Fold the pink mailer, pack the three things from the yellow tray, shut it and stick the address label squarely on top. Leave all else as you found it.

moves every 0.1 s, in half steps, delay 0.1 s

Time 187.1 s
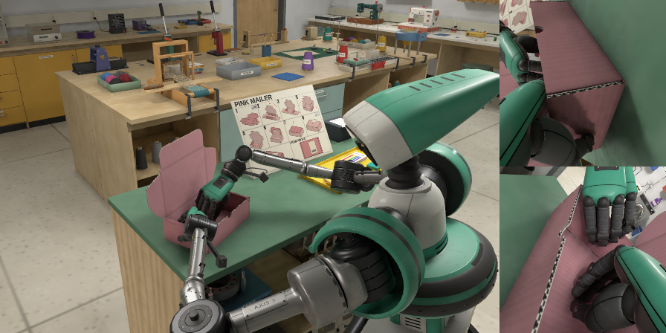C526 R473679532475597497443482420003t515539623i521556626m504557625r488557622l472559610e577651548 L455677503433563538451499413008t515461622i520438624m504438625r488440621l472438610e482642382

L496486502502500500500t502475488i500512496m500509497l500502500
Rt504476504 Li500509498r501505499
hold
Rt504477504 L498490502t500475488i500510497m501508497l500502500
Li500511497m501509497r500506498
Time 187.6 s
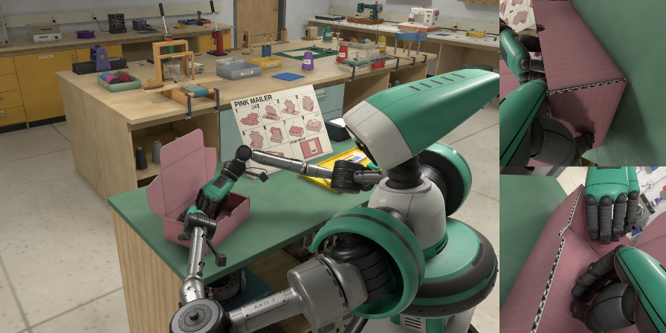C526 R473679532475597497443482420003t515539623i521556626m504557625r488557622l472559610e577651548 L455676503433563538450499413004t516459622i520440624m504440625r488440621l472439610e482642382

Li500511496l501503499
Rt503477504
Lt499473487i499512496m500510496r500507497l501503499
Rt503478504 L498500502t498478490i499508497m500509496r500506498l501501500
L498506502t497482492i500506498m500507497
L498512502t496484493i500505498r501505498
L498514502502498502500t495486494i500504499m500506498
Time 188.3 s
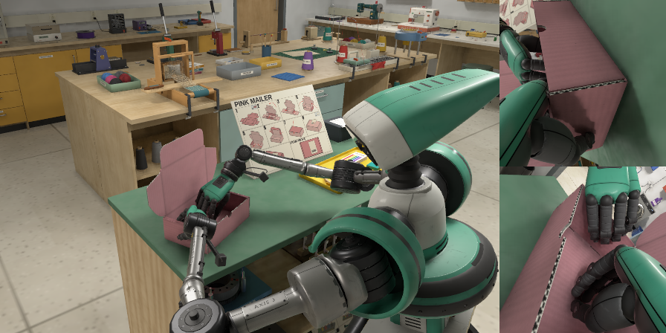C526 R473679532475597497442482420002t515539623i521556626m504557625r488557622l472559610e577651548 L455676504433563538450500413004t516460623i521440624m504440625r487440621l473441610e482642382

L498518502t495487495i500503499
Rt503479504 L496524502500500502500t495488495m500505498
Rt504479504 L496528502t496489496i500502500r500504498
L496534502500500502500
L494540503t496489496i500501500r500503499
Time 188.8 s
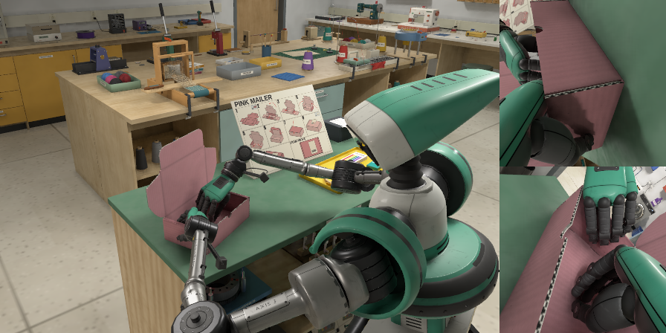C526 R473679531475597497443483420002t514539623i521556626m504557625r488557622l472559610e577651548 L455677504432562539450500413005t513461623i521440624m504441625r488440621l473441610e482643382

L494546503t504488496i500505499r500501500l500501499
Rt505480504 L494546501500500504500e504512498
L492546501t505488496
Rt506480504 Ll501500500
hold
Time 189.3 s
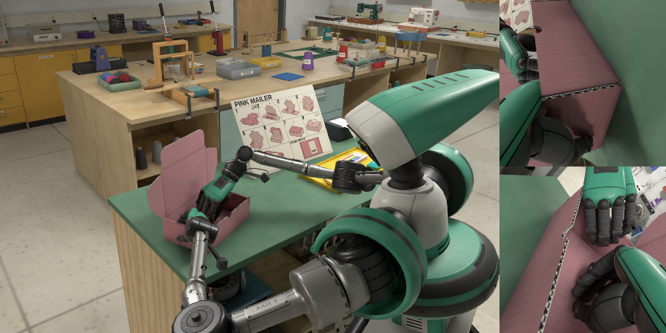C526 R473679531475597497443482420002t513539623i521556626m504557625r488557622l472559610e577652548 L455677504432562539451502413005t512462623i521442625m504441625r487440621l472441609e482643382

Rt507480505 Li499503498
R499528508e504500502 Lt504489496m500503499
R497508510498498496500 L492544501t504490497i500501499
R495482513 L492540499t503493498m500502500
R495452513500498496500 L494534499t501497500i500501500m500501500r500501500
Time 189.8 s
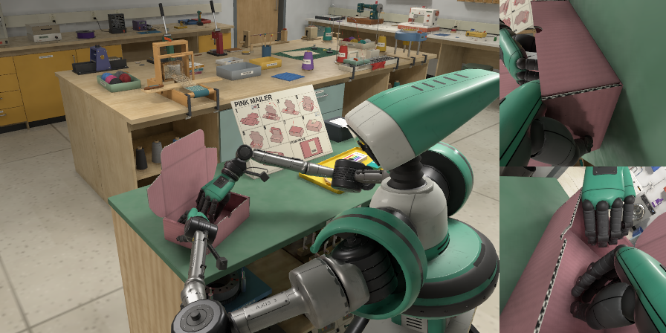C526 R473678532476597496443483420013t517529627i521556626m504557625r488557622l472559610e577650548 L455677504433563539451502413006t512462623i521442624m504441625r487441621l473441609e482642382

R495424509500498498500t502494500 L494528499t500501500i500499500m500499500r500499500l500499500
R496400502t497511498 L494518497t500501500m500498500r500498500l500498500
R496396500t496515497 L494510497501500508500t500499499i500500501m500500499r500499500l500499500
R498416502t496513497 L494496497498500502500i500499500m500500499r500499500l500499500
R503448506500502500500t498506498i500501500m500501500r500501500l500501500 L496484498495502495500t500502500i500498500m500498500r500497500l500498500
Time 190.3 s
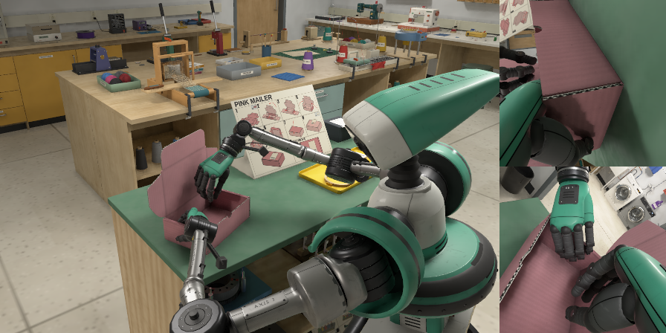C526 R473656533477597496444483419007t516534625i521556626m504557625r488557622l472559610e573640549 L455677504433563538451500413008t512464624i521441625m504440625r487439621l473439609e482642382

R514476512500506500500e514486512 L496468500488502483500t500504500i500496499m500495500l500496500
R527490521498508498500t500499500i500503500m500502500r500502500l500503500e528496519 L500458500483500474500t500503500i500498500m500497500r500498500l500497500
R542496533498512498500 L500450500484496468500t501505500i500496500m500497500r500497500l500495500
R554498544498518498500t500498500i500503500m500503500r500503500l500503500 L500448496486492467500t502505501i500497501m500498501r500497500l500496500
R563496555498522498500t500497500i500503500m500503500 L497444488490488467500t503505501i500497501m500497501r500497500l500496500
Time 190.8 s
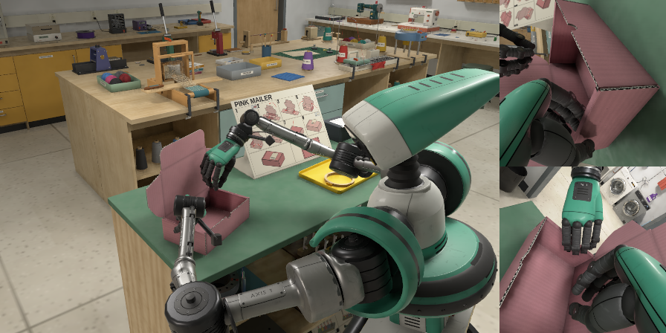C526 R480652540477597497437483424009t515535625i521559626m504559625r488560622l472562610e581640554 L455667503448580529452501412019t512469624i521436624m504436625r487435621l473433609e479635386

R574498560498526496500i500502500 L498444480492484467500t502504501i500497501r500497500l500497500
R582498567497528494500t500496500i500503500m500503500r500503500l500503500 L495450472494480466500m500498500
R587498570497530494500t500498500 L492456471496478468500t501502500m500498500l500498500
R589498572497532494500t500495500i500504500m500504500r500505500l500505500e599492522 L491468471496480470500t501502500i500498500r500499500l500498500
R589498574497534494500t500498500i500502500m500502500r500502500l500502500 L489474473498482470500
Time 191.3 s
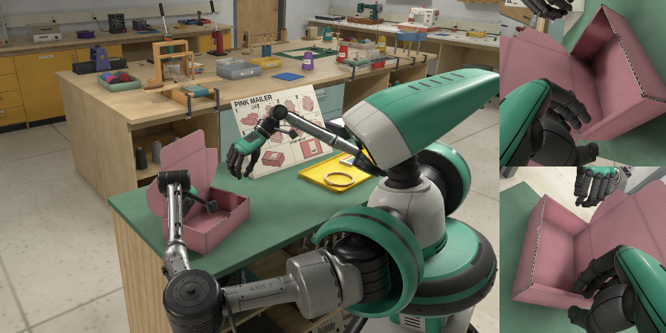C526 R501651557480598501419484443018t515530625i521563625m504563625r488564622l472566610e603641561 L454655496468593519468508405026t515474625i521433625m504432626r487432621l472430609e478630386

R589496574498534496500t500495500i500505500m500505500r500505500l500505500 L489478473498480470500t500502500i500498500m500498500r500498500l500498500
R587498574496534496500t500498500i500502500m500502500r500502500l500502500 L489480471499480472500
R587498574495534495500t500494500i500506500m500506500r500505500l500506500 L490482469499480472500t500502500i500498500m500498500r500498500l500498500
R589500574497534494500t500498500i500502500m500502500r500501500l500501500 L488482469501478472500t500502500r500498500
R589498574497534494500t500494500i500506500m500506500r500506500l500505500 L486482469501476472500t500502500i500498500m500498500r500498500l500498500
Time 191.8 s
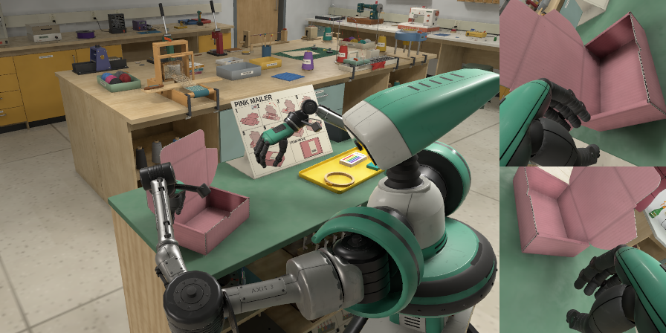C526 R523650576484599504406486470030t515524625i521569625m504570625r488569622l472572610e627636562 L452650489489598515488513402031t515476625i521430625m504430626r487429621l472427609e479629383

R589498572497534494500t500498500i500501500m500501500r500502500l500502500 L486484469501476474500t500502500
R589498574497536494500t500494500i500506500m500506500r500506500l500506500 L488484469501476474500t500502500i500498500m500498500r500498500l500498500
R589500574497536494500t500498500i500501500m500501500r500502500l500502499 L486486467503476473500t500502500e507490475
R589498574497536494500t500494500i500506500m500506500r500506500l500506499 L486488465503474473500t500502500i500498500m500498500r500498500l500498500
R589498574498536496500t500498500i500501500m500501500r500501500l500501500 L484488464503472473500t500502500
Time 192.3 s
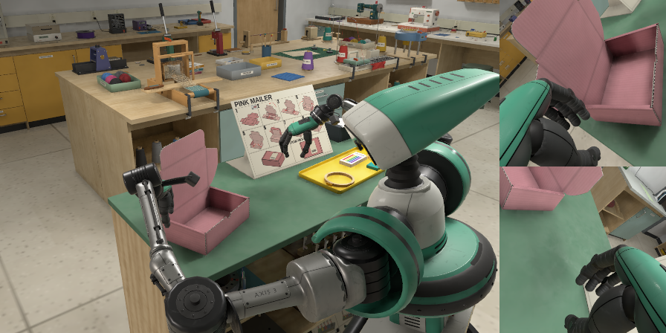C526 R545650594490599505401490500040t514519625i521574626m504574625r487575622l472577609e646625557 L449646481509598516513515402036t515479625i521427625m504427626r487427621l472425609e481627377

R589498574498536496500t501494500i500506500m500506500r500506500l501505500 L486490463505472473500t500502500i500498500m500498500r500498500l500498500
R589498574497534494500t501498500i500501500m500501500r500501500l500501500 L486490463505470473500
R589498572497534494500t500494500i500506500m500506500r500506500l501505500 L485494461505470475500t500502500i500498500m500498500r500498500l500498500
R589500574497534494500t500498500i500502500m500501500r500501500l500502500e524474481 L483494462505470475500
R589498574500534496500t500494500i500507500m500507500r500506500l501504500e520482484 L483496462505470477500t500502500i500498500m500498500r500498500l500498500
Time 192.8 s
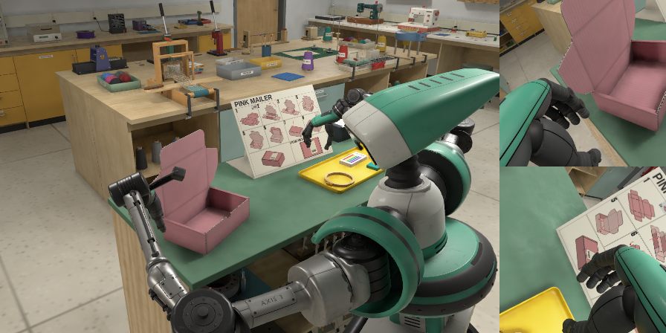C526 R567649613495600505405494530052t515513625i521581626m504581625r487581622l473583609e656614551 L446644472525593525541513410041t515481625i521425625m504425626r487424621l472422609e484627368

R587498574499534494500t500498500i500502500m500502500r500502500l500502500e513488488 L485496461505468477500
R589498574499534494500t500494500i499506500m500507500r500507500l500504500e507490493 L485498461507468477500t500502500i500498500m500498500r500498500l500498500
R587500572497532494500t500498500i499502500m500502500r500502500 L484500464508470479500
R585500570498530496500t500494500i500506500m500506500r500506500l500503500 L489502477505480487500
R580500567498528496500t500497500i500502500m500502500r500502500l500504500 L497500490
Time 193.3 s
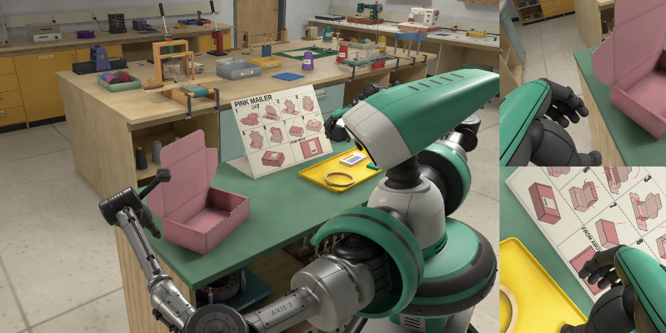C526 R589649632500600504417498556063t515508625i521586626m504586625r487587622l473588609e657613550 L443643464533586538564509424046t514483625i521423625m503422626r487422621l472420609e489626360

R572500562500526496500t500494500i500505500m500505500r500505500l500506499
R563500553500522496500t500497500i500503500m500503500
R549498540500516496500t500496500i500504500m500504500r500504500l500503499
R536500530500512496500m500502500
R522508519500508498500
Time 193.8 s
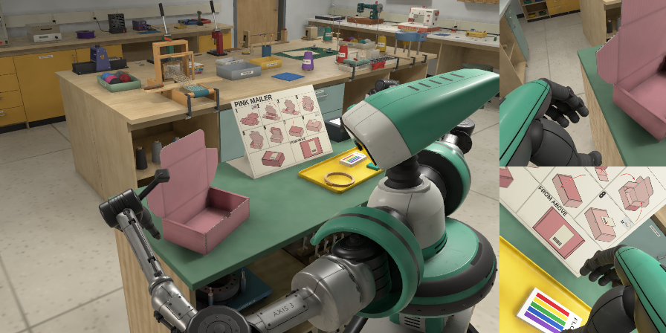C526 R604649644503600502428501569075t515502625i521592626m504592625r487593622l472594607e654617553 L443643464533587538564508424046t514483625i521423625m503422626r487422621l472420609e489626360

R511520511
R504556504
R502584500
R502570498
hold
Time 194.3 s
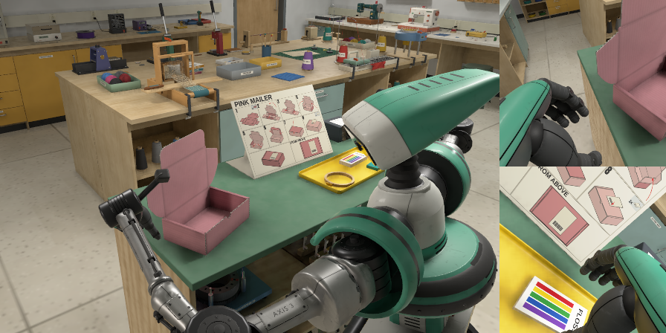C526 R605662645503600502429501570076t515501625i521592626m504592625r487593622l472594607e655616552 L443643464533587538564508424046t514483625i521423625m503422626r487422621l472420609e489626360

hold
hold
hold
hold
R502498500 L502498498
R504496500 L504496496
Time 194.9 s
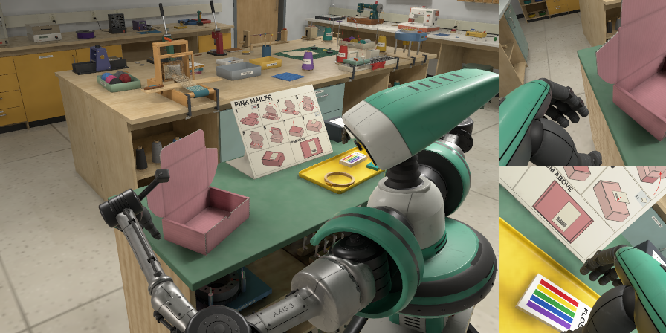C526 R606662645503600502429501571076t515501625i521592626m504592625r487593622l472594607e655616552 L443643464533587538564508424046t514483625i521423625m503422626r487422621l472420609e489626360

hold
hold
hold
R496534500t500501500i500499500m500498500r500498500l500499501
R494564501i500501500m500499500
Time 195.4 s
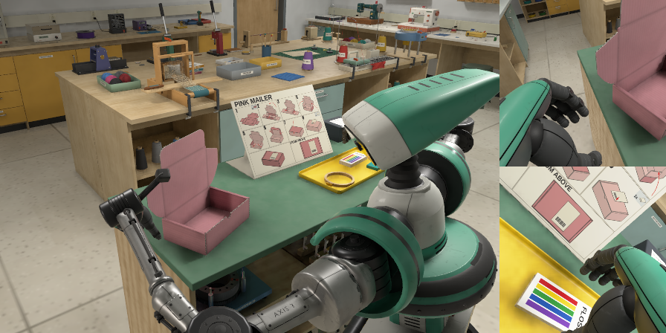C526 R606664645503600502429501571076t515501625i521592626m504592625r487593622l472594608e655616552 L444643463533587538564509424046t514483625i521423625m503422626r487422621l472420609e490625359

R496572500t500507500i500497500m500498500
R500554502t501500500i500501500m500499500
R502540500502500500500t500505500i500497500m500498500
R502530498t500498500i500499500m501500500
R500516498m500501500
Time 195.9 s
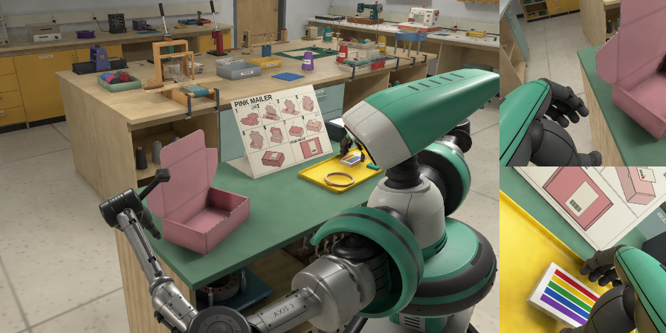C526 R605677646503600502429501570070t515505625i521591626m504590625r487591622l472593608e654618552 L444643463533587538564508424046t514483625i521423625m503422626r487422621l472420609e490625359

R500504500m500501500
hold
Rt500501500i500499500m500498500r500498500l500498501
Rt500502500m500499500
Rt500508500i500497500m500498500
R500500500t500499500i500501500m500499500
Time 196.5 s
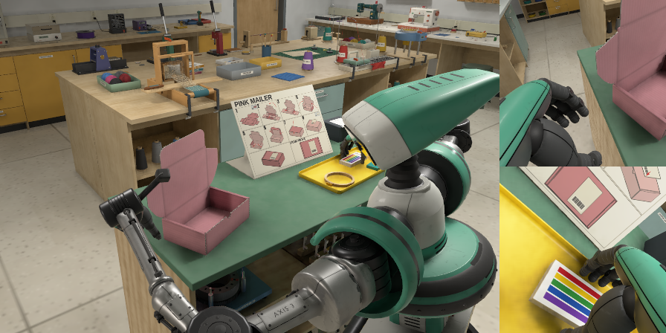C526 R605678646503600503429500570070t515504625i521590626m504590625r487590622l472591608e654618552 L444643463533587538564508424046t514483625i521423625m503422626r487422621l472420609e490625359

Rt500504500i500498500m500497500r500495500l500496501
Rt500500499i500499500m500498500r500498500l500498500
Rt500503500i500497500m500496500r500496500l500497500
Rt500501500i500497500
Rt500504500i500499500m500498500
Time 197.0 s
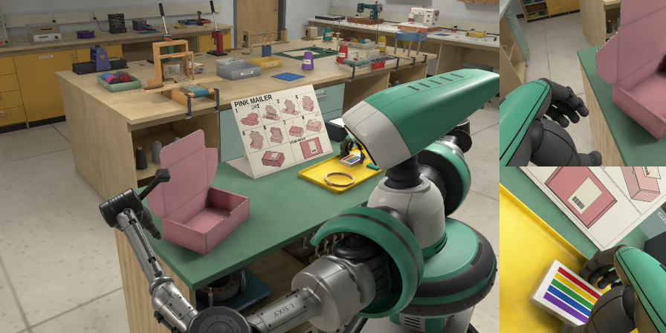C526 R605678646503600503429500570064t515508624i521587626m504587625r487586622l472588609e654618552 L444643463533587538564508424046t514483625i521423625m503422626r487422621l472420609e490625359

Rt500510500i500496500m500498500
Rt500503500m500497500r500497500l500497500
Rt500502500m500495500r500496500l500496500
Ri500501500m500499500r500495500l500495500
Rt500508499i500498500
